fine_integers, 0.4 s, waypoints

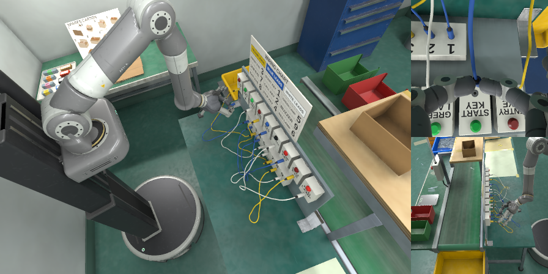R 655 51 953, 77 -4 -63, 11 99 7, 4, tips 0 -18 160, 30 93 177, 0 10 161, -30 94 177. Base. Camera 286 -576 1781, 17 53 -83, 87 -48 -13
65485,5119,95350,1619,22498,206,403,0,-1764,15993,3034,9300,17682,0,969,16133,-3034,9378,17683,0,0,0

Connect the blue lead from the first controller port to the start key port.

67817,4696,95359,1936,22721,69,0,0,138,14695,3034,9407,17675,0,-1730,14232,-3034,9378,17583,-3,0,-2
